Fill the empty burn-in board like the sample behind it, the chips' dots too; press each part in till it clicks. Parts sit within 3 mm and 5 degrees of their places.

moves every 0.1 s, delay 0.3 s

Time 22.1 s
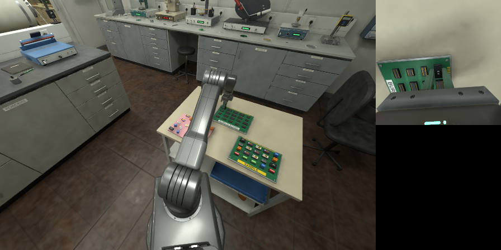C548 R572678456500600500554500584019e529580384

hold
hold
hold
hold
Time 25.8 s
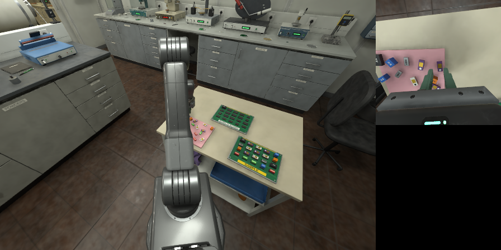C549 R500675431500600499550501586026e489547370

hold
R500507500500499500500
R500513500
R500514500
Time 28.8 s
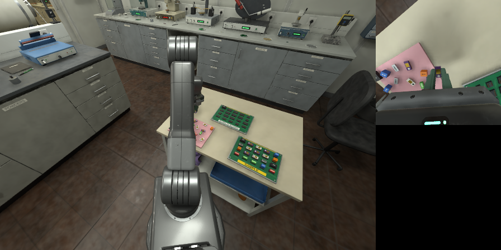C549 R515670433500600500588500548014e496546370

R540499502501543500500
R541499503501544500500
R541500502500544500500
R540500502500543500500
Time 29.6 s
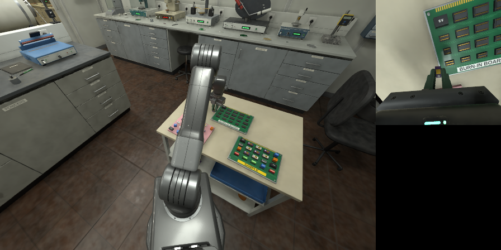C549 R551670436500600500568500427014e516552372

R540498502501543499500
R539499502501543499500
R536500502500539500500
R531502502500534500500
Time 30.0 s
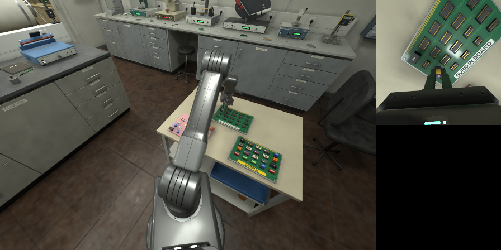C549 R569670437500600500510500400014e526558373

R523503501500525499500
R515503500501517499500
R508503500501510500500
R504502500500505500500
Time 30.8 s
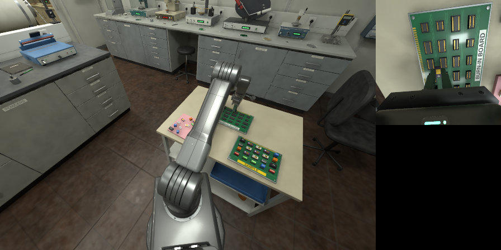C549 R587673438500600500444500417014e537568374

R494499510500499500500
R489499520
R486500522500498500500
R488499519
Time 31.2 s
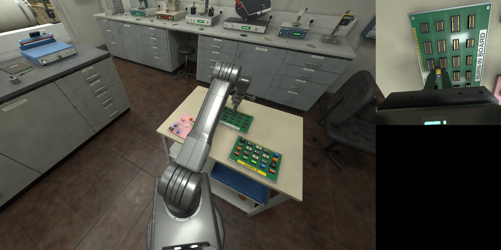C549 R587673439500600500444500417014e537568374

R493499511
hold
hold
hold
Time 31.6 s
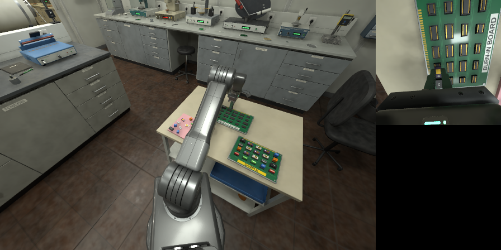C549 R582673448500600500446500416014e535574378

R500505499
R500510499
R500511499
R499508499
R499505499
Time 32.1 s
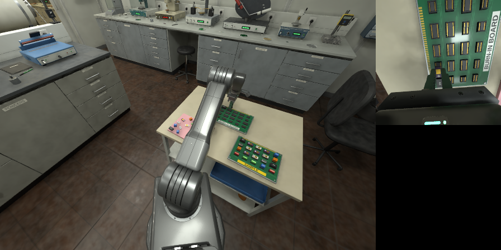C549 R582674448500600500446500416014e534575379

R499505499
R499506499
R499508499
R499511499
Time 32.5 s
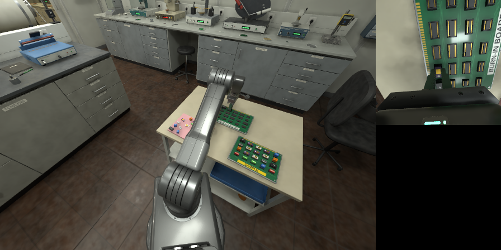C549 R582678448500600500446500416014e535578380

R499514499
R499515499
hold
hold
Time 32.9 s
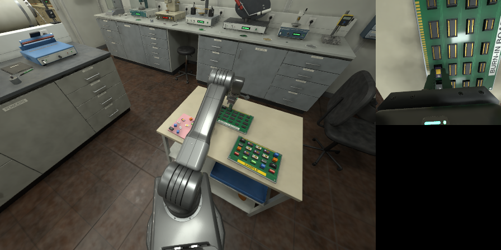C549 R583679449500600501446500416014e535579381

R500507499
R500500499499499500510
R500499499500499500507
hold
hold
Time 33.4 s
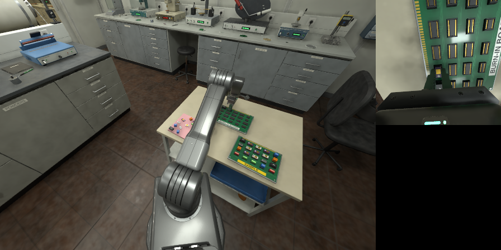C549 R583679449500600500446500416014e535579381

hold
hold
hold
hold
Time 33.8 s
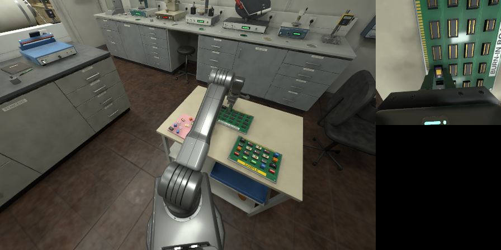C549 R582679448500600500447500415024e535578380

R499494499
R499489499
R497485498
R494485494500501500504
R486487486500502500500
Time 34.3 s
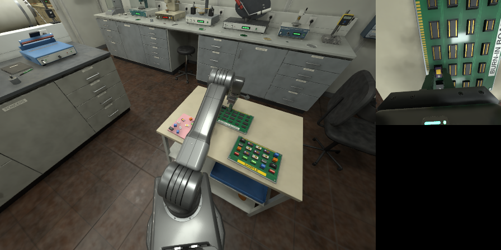C549 R582678448500600500447500415021e535578380

R477490477500502500500
R465492467500503500500
R457495458500504500500
R453497454499504500500
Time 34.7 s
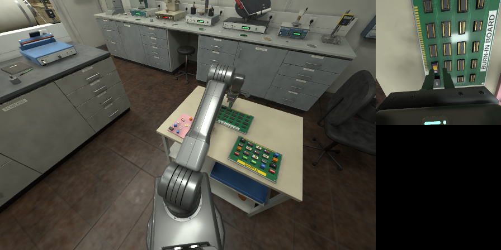C549 R579673445500600500445500416021e533571377

R454499454499504500500
R454500454500504500500
R454499454500504500500
R458500458499503500500
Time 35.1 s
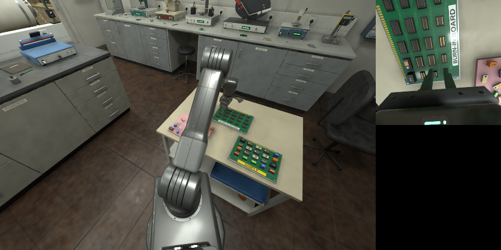C549 R563671429500600500441500419025e524552369

R464503465499503500500
R473506474
R482507481500501501500
R489506489500501501500
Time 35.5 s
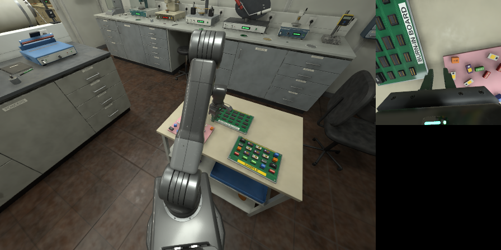C549 R544671410501600500437501422025e514539361

R494506494
hold
hold
R500499499
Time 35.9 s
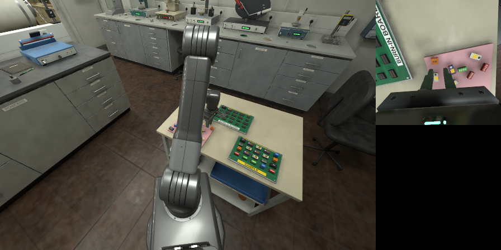C549 R535674402500600500435500424025e509537359

hold
R499499500
R496499508
R492500515500499500500
R491500518500498500500
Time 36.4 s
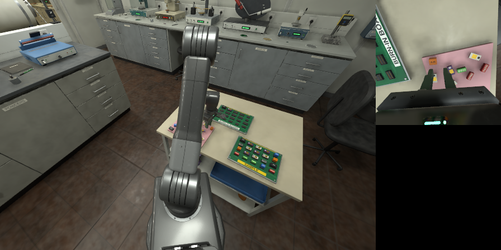C549 R534675402500600500435500424025e509537360

R492499515500498500500
R495499509
hold
hold
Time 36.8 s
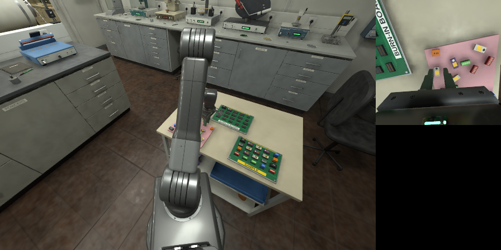C549 R532675408500600500436500423025e508539362

hold
R500506499
R500512499
R500513500
R500510500
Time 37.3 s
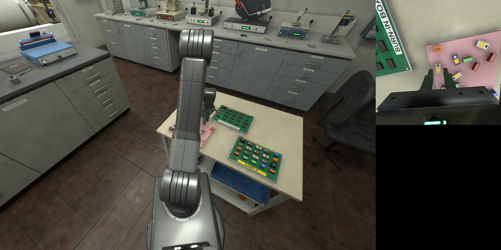C549 R531675409500600500437500423025e507540363

R499505499
hold
hold
R500500499500500500475
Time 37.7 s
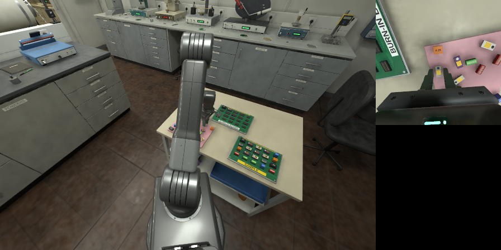C549 R531680410500600500437500423025e507543366

hold
hold
hold
hold
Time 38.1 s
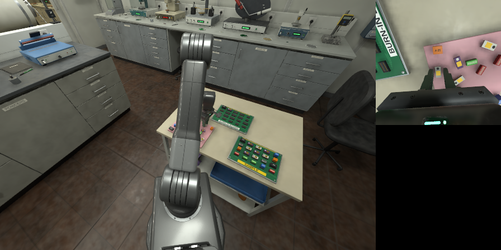C549 R531681409500600500437500423025e507543366

hold
hold
hold
R500493499
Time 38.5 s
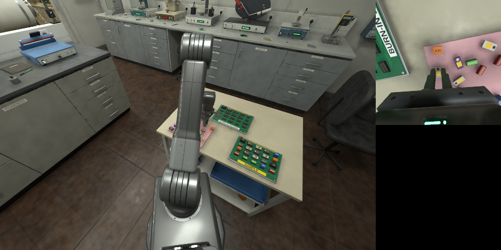C549 R531681409500600500437500423014e507543366

R500487500
R501482500500498499500
R503482500500495499500
R508484502500487500500
R515487505500479500500
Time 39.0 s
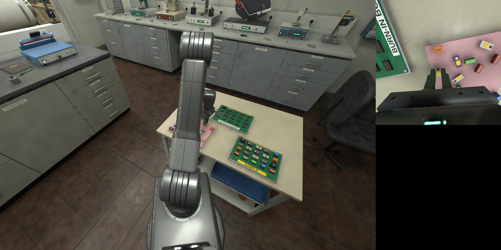C549 R531677410500600500437500422014e507542365

R523492507500469500500
R529495509500461500500
R531498510500457500500
R531499510500456500500
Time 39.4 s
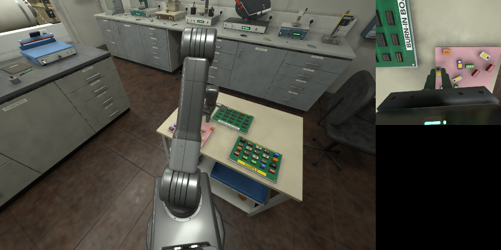C549 R536671411500600500458500409014e509539362

R531499509500456500500
R530499509500456500500
R530499510500456499500
R531499510500456499500
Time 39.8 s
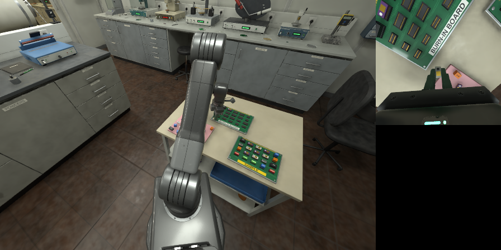C549 R549670416500600500520500402014e516542363

R531499510501456500500
R531499510500456500500
R530499510500456500500
R530499510500456500500
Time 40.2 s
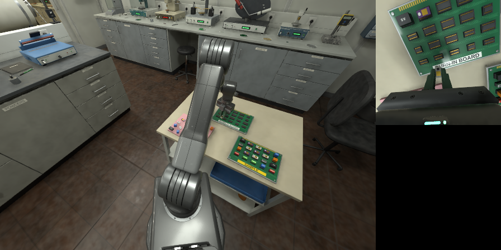C549 R563670420500600500576500435014e523547365

R531499509501456499500
R530499509501456499500
R530499510500456500500
R530499510500456500500
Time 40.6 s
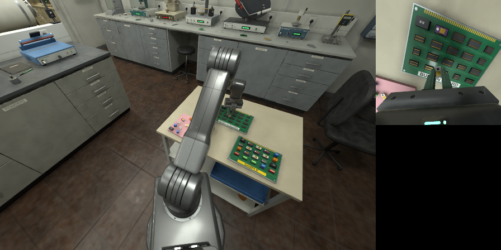C549 R576670425500600500600500495014e531553367

R527500509500460499500
R523500507500466499500
R517502505500475500500
R512504503501482500500
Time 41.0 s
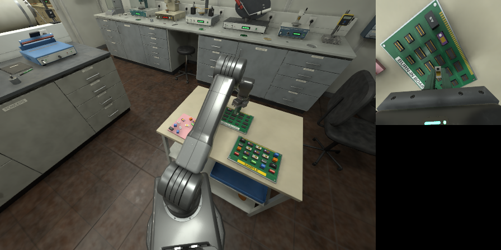C549 R590671429500600500582500557014e538561369

R506504502501489500500
R503502500500495499500
hold
R499500499500500500500
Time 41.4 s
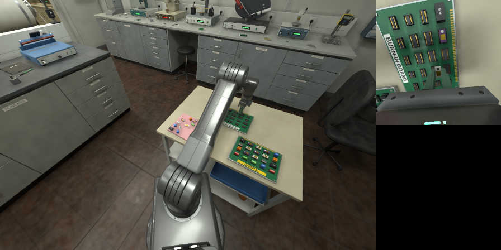C549 R597672432500600500558500581014e542567371

hold
hold
R494499510500499500500
R489499520500498500500
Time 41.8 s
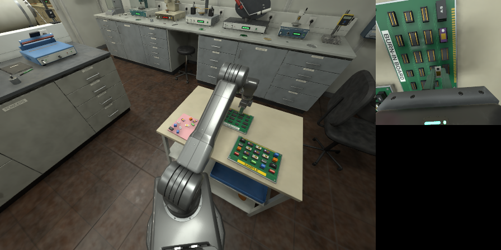C549 R597673432500600500556500583014e543569371

R487499523500498500500
R489498519
R494499510501499500500
hold
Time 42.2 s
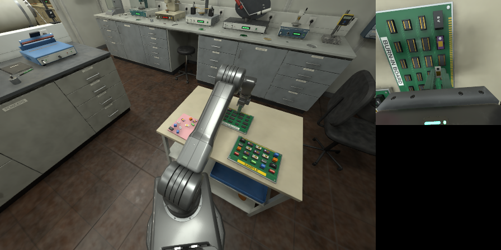C549 R594673437500600499555500584014e542571373

hold
R499504500
R499510500
R499511499
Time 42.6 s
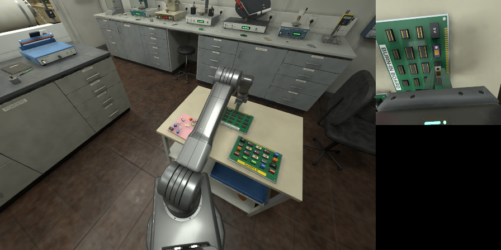C549 R592673441500600500554500584014e540574376

R499508499
R499505499
R500505499
R500506499
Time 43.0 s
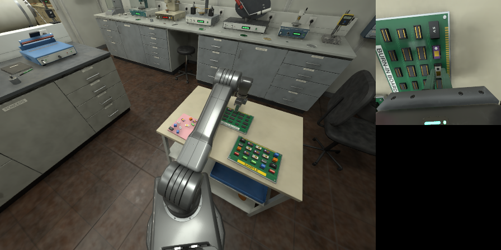C549 R592677442500600500554500584014e540576376

R499508499
R499510499
R499514499
hold
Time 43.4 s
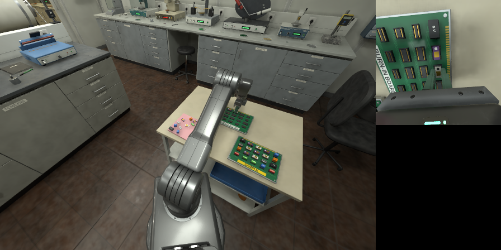C549 R593679442500600500554500584014e541578377

hold
R499516499
R499518499
hold
R500518499
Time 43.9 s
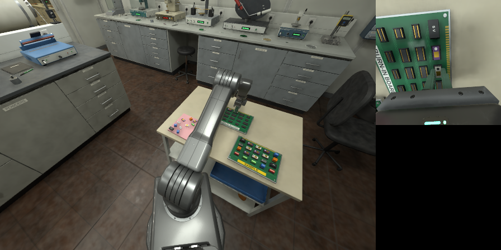C548 R593679443500600501554499584014e541578378

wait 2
R500508499
R500500499499500500510
R500498499500500500507
hold
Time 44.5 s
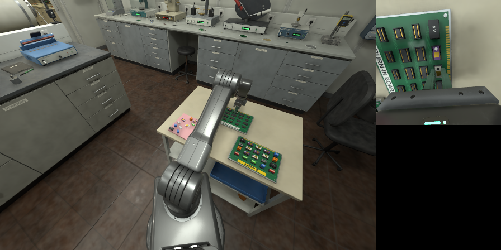C548 R593679443500600501554499584014e542579378

hold
hold
hold
hold
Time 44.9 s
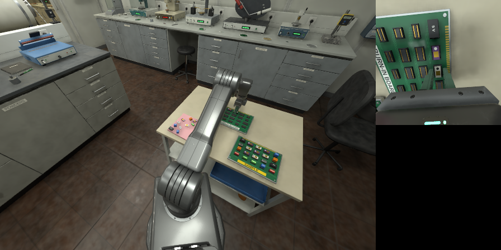C549 R593679442500600500554500584021e541578377

R499494499
R498489499
R496486499
R493485498500501500504
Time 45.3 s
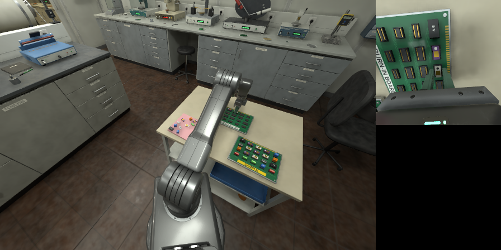C549 R592679442500600500554500584021e541577377

R483487494
R472489491500502500500
R457493487500504500500
R447496485500505500500
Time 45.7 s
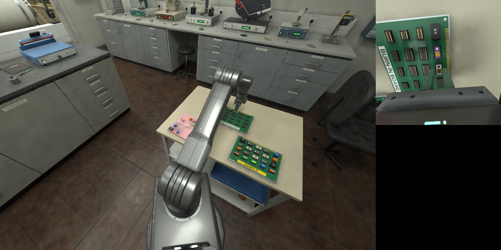C549 R591674441500600500554500584021e539574376

R443497483500505500500
R443498483500505500500
R442499483499505500500
R442500483499505500500
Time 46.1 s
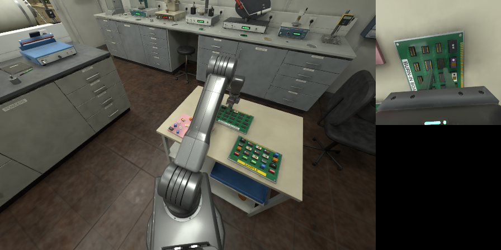C549 R574671437500600501558499581025e530560373

R443499483500505500500
R443499483500505501500
R442499483500505501500
R442500483500505500500
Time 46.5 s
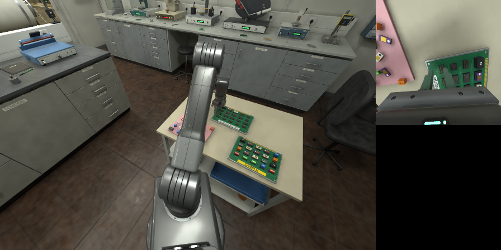C549 R549671430501600500564500577025e516549370

R443499483500505500500
R444499484500505501500
R449501485500505501500
R456503487500504500500
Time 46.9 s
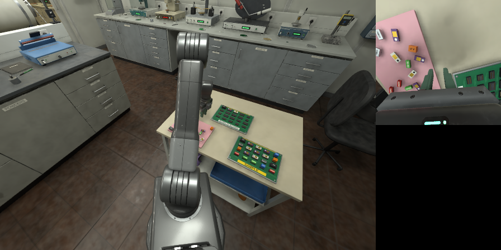C549 R525671423501600500570499571025e502542366

R467505490500503500500
R478507493
R488507496
R494506497
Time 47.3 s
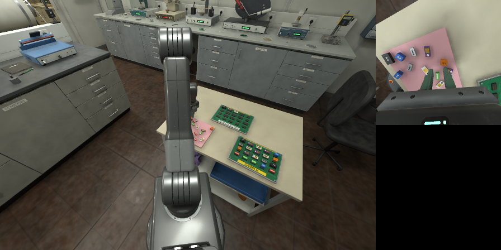C549 R503671416501600500575499566025e490538363

hold
hold
R500499500500501500500
hold
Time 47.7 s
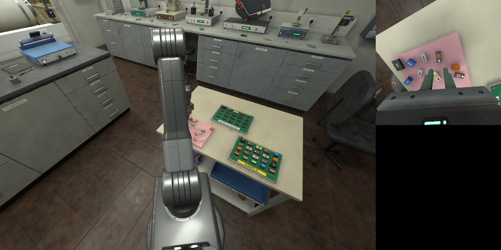C549 R496674414501600500576499565025e486539363

hold
hold
hold
hold
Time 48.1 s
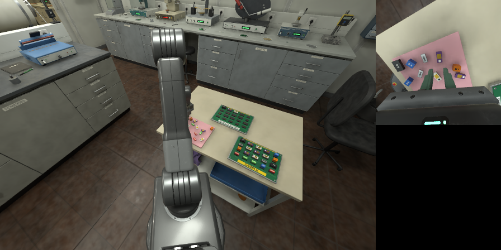C549 R496675415501600500576500564025e485539363

R501500499
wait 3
R495499507500499500500
R491499514500498500500
R490500516
R491500514500499500500
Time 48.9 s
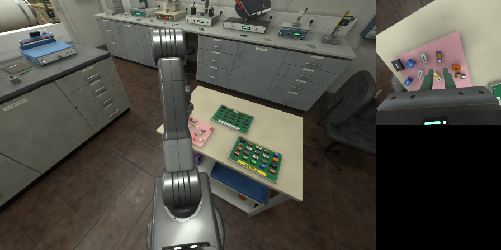C549 R496675414501600500576500564025e486539363

R495499508
hold
hold
hold
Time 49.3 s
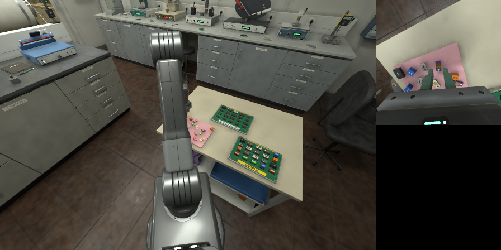C549 R492675421501600500575500566025e483542366

R500507499
R500513499
R500514500
R500510500
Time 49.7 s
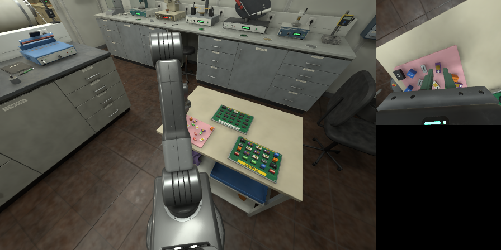C549 R492675422501600500575500566025e483542366

R500505499
hold
hold
R500499499500500501475
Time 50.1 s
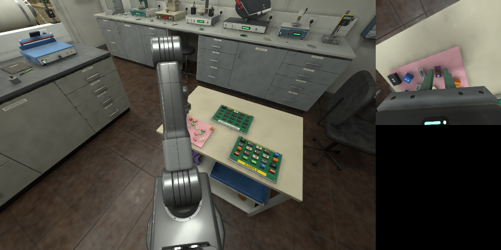C549 R492680422501600500575500566025e483546369

hold
hold
hold
hold
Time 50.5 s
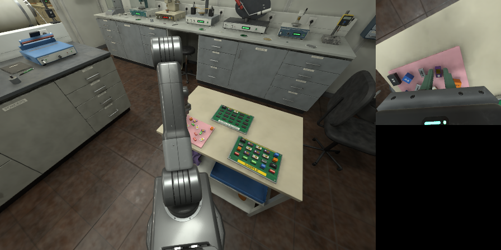C549 R492681422500600500575500566025e483546369

hold
R500494499
R500487499
R503482500501502500500
R507481500501505500500
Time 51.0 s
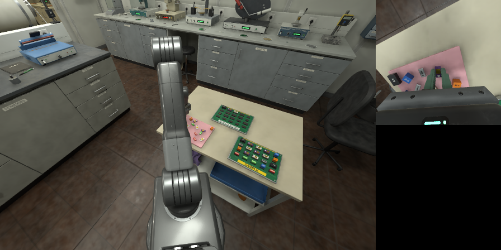C549 R492680421500600500575500566014e483546369

R518484499500512500500
R530487500500521500500
R544492501500532500500
R555495501500539500500
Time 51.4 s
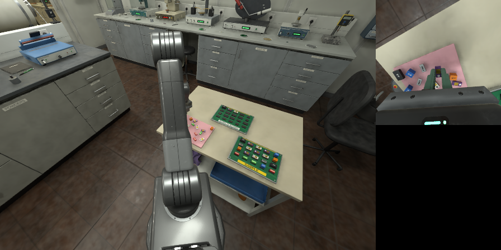C549 R494673422500600501579500562014e484542366

R561498501500543500500
R561499501500544500500
R560499501500543499500
R560499501500543499500
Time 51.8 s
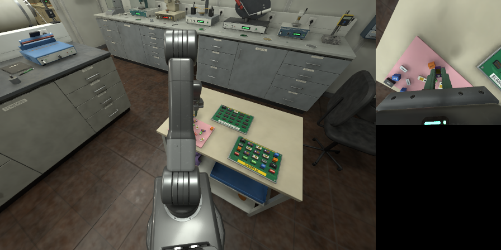C549 R514670422499600501599500517014e495540365

R560499501500543500500
R560500502500543500500
R560500501500543500500
R560499501500544499500
